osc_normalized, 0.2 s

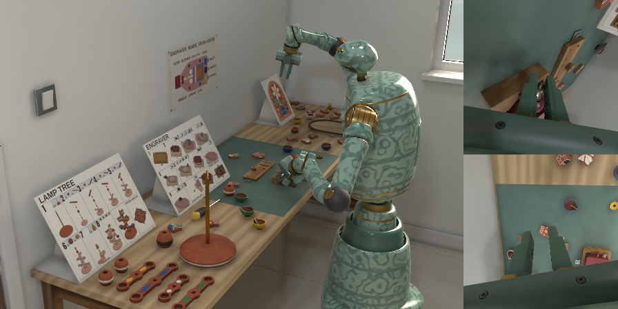R 453 -331 377, 20 -17 -96, -98 1 -20, 21. L 402 95 53, 55 -57 -61, 65 -17 74, 10. Base. Camera 116 2371 1079, 20 -91 -38, -98 -21 1

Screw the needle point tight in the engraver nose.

[0.000, 0.000, 0.000, 0.000, 0.000, 0.000, 0.62, 0.002, 0.001, -0.001, 0.000, 0.000, 0.000, 0.87, 0.000, 0.000, 0.000]
